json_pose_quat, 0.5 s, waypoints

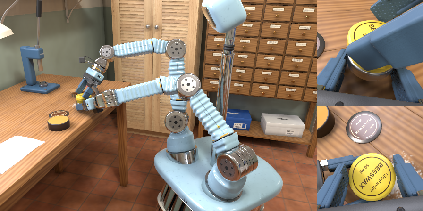R 462 -412 76, 64 7 -77, 12 -99 0, 69. L 456 -400 20, 27 -87 -41, -96 -29 0, 67. Camera 745 769 522, -47 -79 -40, -86 50 2
{"right": {"position": [0.462, -0.412, 0.076], "rotation": [0.018, -0.938, -0.055, -0.341], "gripper": 0.069}, "left": {"position": [0.456, -0.400, 0.020], "rotation": [0.323, 0.675, -0.499, 0.437], "gripper": 0.067}}

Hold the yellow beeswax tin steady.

{"right": {"position": [0.466, -0.416, 0.084], "rotation": [0.019, -0.938, -0.055, -0.341], "gripper": 0.060}, "left": {"position": [0.456, -0.400, 0.021], "gripper": 0.057}}
